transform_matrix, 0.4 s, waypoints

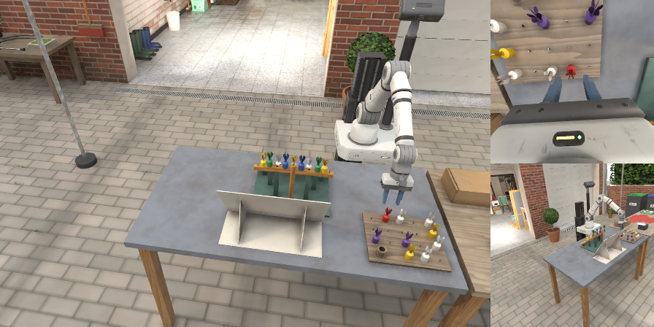R 643 12 129, 12 -1 -99, -5 -100 0, 42. Base. Camera 1704 -461 1126, -78 -10 -62, -12 99 -1
matrix: 0.992 -0.048 0.116 0.643 -0.048 -0.999 -0.008 0.012 0.116 0.003 -0.993 0.129; gripper: 0.042
base: 0.000 0.000 0.000

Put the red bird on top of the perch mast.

matrix: 0.992 -0.044 0.121 0.644 -0.044 -0.999 -0.003 0.016 0.121 -0.002 -0.993 0.031
